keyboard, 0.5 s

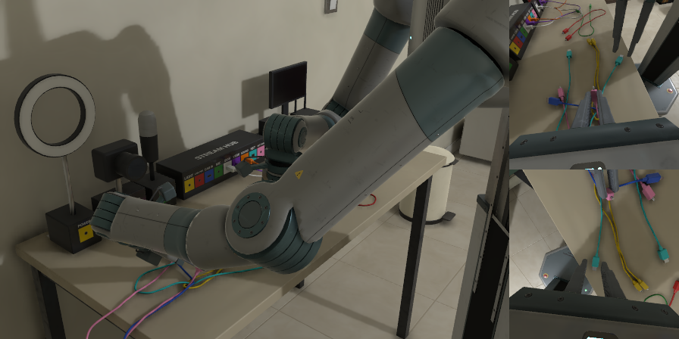R 45 608 946, -5 100 -1, -24 0 97, 34. L -119 618 908, 45 71 54, 77 -1 -64, 15. Base. Camera 1425, 0 41 91, 100 0 0

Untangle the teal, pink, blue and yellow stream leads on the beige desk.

R> f32 w5 e1 L> x3
